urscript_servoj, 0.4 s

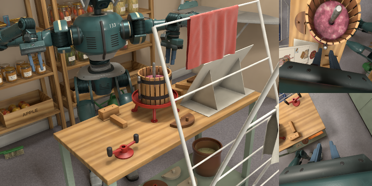R joints 90 94 -60 133 -81 91 31, 343 -348 281, 40 7 -91, 18 -98 0, 26. L joints 107 72 -90 117 -75 94 -19, 389 291 240, 6 -13 -99, -91 -41 0, 23. Torso joints 319. Base. Camera 1794 -238 768, -88 23 -42, 27 96 -5
servoj([1.5657, 1.6454, -1.0390, 2.3273, -1.4155, 1.5820, 0.5324]) # right
rq_move(194) # right
servoj([1.8733, 1.2525, -1.5723, 2.0433, -1.3079, 1.6436, -0.3249]) # left
rq_move(201) # left
set_torso([0.319])
set_base([0.000, 0.000, 0.0000])

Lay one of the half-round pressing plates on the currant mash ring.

servoj([1.8734, 1.4745, -1.5586, 2.1511, -1.3458, 1.7041, -0.2344]) # left
rq_move(157) # left
